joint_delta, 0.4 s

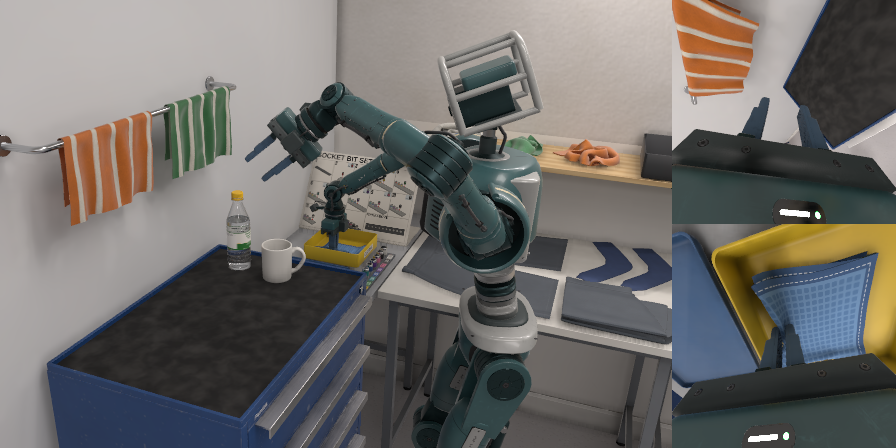R joints 73 68 -112 59 -74 55 6, 418 -580 34, 0 1 -100, -32 -95 -1, 7. L joints 151 46 -118 109 -88 69 150, 509 206 564, 76 0 -65, -65 0 -76, 40. Torso joints 479. Base. Camera 253 1509 973, 7 -92 -37, -100 -8 2

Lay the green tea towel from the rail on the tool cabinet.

R512513502512492512497525
